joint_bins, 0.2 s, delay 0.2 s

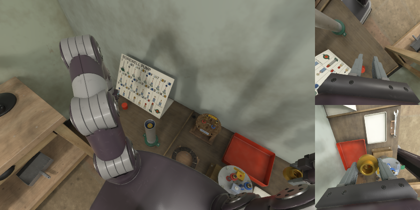R joints 43 9 32 106 -1 33 -124, 306 -419 320, 0 -1 -100, -99 14 0, 58. L joints 43 26 33 93 -4 37 -15, 307 436 248, -14 -7 -99, -42 91 0, 29. Torso joints 832. Base. Head 24 56. Camera 7 29 936, 51 23 -83, 41 -91 0

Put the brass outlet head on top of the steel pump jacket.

104 112 133 148 130 119 120 145 128 128 128 128 128 128 128 80 128 128 128 128 128 128
